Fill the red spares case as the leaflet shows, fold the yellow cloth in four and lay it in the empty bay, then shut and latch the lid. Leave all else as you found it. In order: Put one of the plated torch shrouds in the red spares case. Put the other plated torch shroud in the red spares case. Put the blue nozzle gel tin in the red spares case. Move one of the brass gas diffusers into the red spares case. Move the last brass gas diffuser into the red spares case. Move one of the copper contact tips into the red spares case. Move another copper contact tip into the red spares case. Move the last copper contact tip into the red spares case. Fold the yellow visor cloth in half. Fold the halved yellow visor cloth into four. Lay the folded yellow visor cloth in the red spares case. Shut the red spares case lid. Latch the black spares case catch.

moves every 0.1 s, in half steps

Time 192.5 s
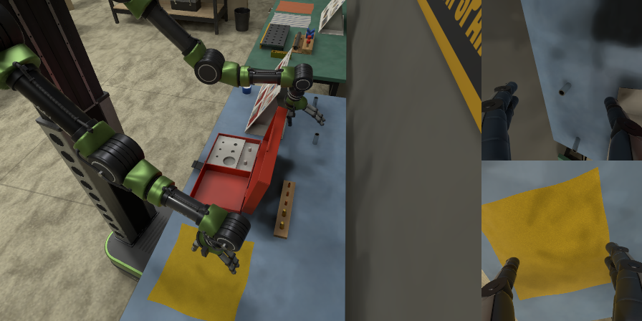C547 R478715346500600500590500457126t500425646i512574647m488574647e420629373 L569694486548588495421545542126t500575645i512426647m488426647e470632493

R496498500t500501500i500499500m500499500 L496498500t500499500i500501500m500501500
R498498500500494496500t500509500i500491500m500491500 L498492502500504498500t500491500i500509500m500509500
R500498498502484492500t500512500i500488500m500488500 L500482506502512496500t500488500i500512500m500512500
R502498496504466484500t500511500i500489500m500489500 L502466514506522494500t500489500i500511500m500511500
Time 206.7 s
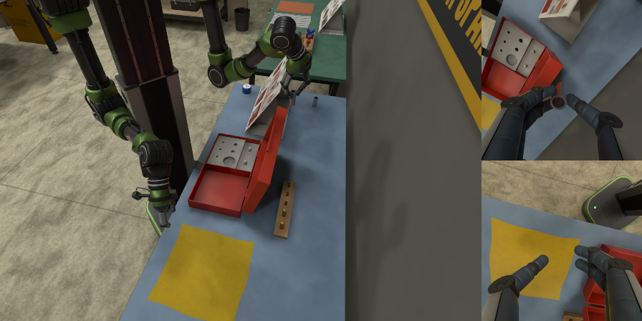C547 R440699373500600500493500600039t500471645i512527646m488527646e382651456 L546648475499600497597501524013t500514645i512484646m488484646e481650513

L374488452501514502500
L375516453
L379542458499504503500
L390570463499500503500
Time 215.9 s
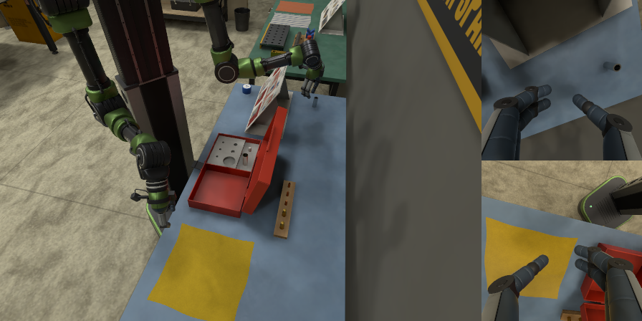C547 R440698373502600507493493599039t500471645i512527646m488527646e383651454 L583692538500600500570500572032t500525646i512476647m488476646e484650523

R498494497534500491500 L548560593500470500500
R498492497537500492500 L553564601500466500500
R496494498539500491500 L555566605498466501500
R496492498539500491500 L554568603498466501500
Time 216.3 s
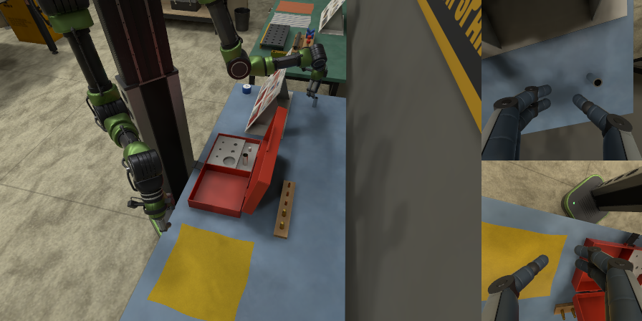C547 R440697373507596528492472596039t500471645i512527646m488527646e387650447 L592703555499600498555502584032t500525646i512476647m488476646e496648526

R495492496538500489500 L552566599498468501500
R496492498533500490500 L549562590497470499500
R496494498525500492500 L537550571497476499500
R496496498518500494500 L526536552499482498500
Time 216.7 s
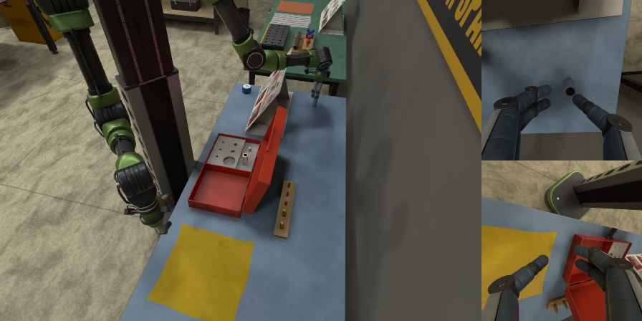C547 R440696373512588545490456589039t500471645i512527646m488527646e390649440 L600713569498600496540504591032t500525646i512476647m488476646e510641533

R497498499511500498500 L513518530
hold
R496500500
R496500500
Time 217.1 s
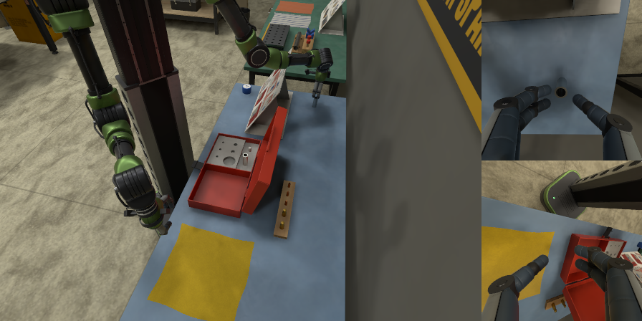C547 R440696373512587548490453587039t500471645i512527646m488527646e391648437 L601715572499600496538504593032t500525646i512476647m488476646e514639535

L497498499
hold
L498508501
L498522501
L498536501501500502500
